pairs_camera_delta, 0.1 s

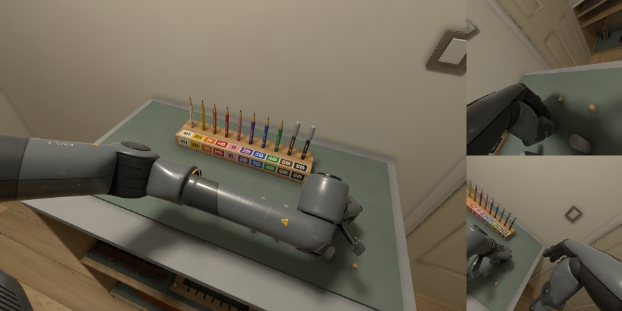R 337 63 291, -5 72 69, 33 -64 69, 96, tips 17 -13 122, 29 106 123, 6 107 125, -18 107 121. L 244 173 591, -4 68 73, -84 38 -40, 7, tips 17 -34 123, 25 -58 124, 6 -56 125, -13 -40 64. Base. Camera 562, 4 -73 -69

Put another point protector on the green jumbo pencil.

R: position x=+0 y=+0 z=+0 | L: position x=+0 y=-4 z=-3 grip=-7 thumb thumb_x=+1 thumb_y=-5 thumb_z=-1 index index_x=+0 index_y=+2 index_z=-1 middle middle_x=+0 middle_y=+3 middle_z=-1 ring ring_x=+0 ring_y=+0 ring_z=-3 | base forward=+0 left=+0 turn_left=+0.0
